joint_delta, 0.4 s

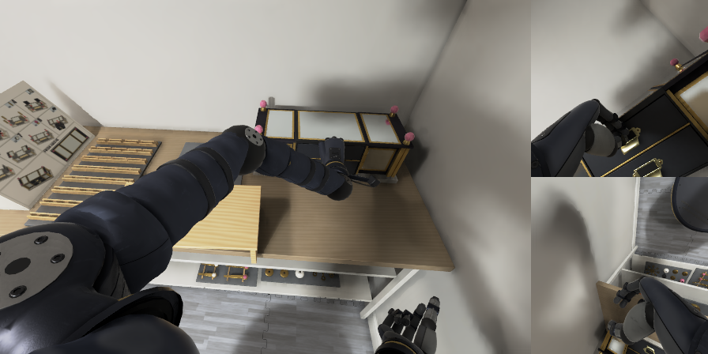R joints 4 25 -60 136 -38 -100 -124, 397 -140 176, 99 -16 3, 1 -14 -99, 30, tips 15 24 124, 24 69 125, 6 69 125, -10 40 66, -21 39 59. L joints 77 12 -124 57 4 -74 127, 771 207 144, 65 36 -66, -58 -32 -75, 0, tips 15 -41 124, 24 -50 125, 5 -48 124, -10 -41 59, -21 -41 54. Torso joints 760. Base. Head 34 46. Camera 115 43 673, 58 38 -72, 55 -83 0

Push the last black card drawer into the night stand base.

R499501499501499500500501t500500500m500500500r500500500l500500500 L505511503546497466500501t500497499i500501500m500498500r500500501l500501501 B500500500 E499500
